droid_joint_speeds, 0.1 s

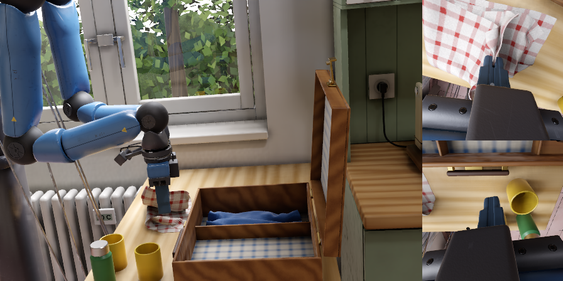R joints 12 -16 121 0 -104 -10, 326 -268 147, 0 0 -100, -3 -100 0, 0. L joints -42 -4 99 0 -95 42, 322 -6 84, -1 0 -100, -2 -100 0, 3. Torso joints 841. Base. Camera 371 -1479 659, 7 96 -28, 99 -10 -10

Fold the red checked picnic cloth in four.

[0.00, 0.00, 0.00, 0.00, 0.00, 0.00, 1.00, -0.09, 0.07, -0.20, 0.00, 0.12, 0.09, 1.00, 0.000, 0.000, 0.000, 0.00]
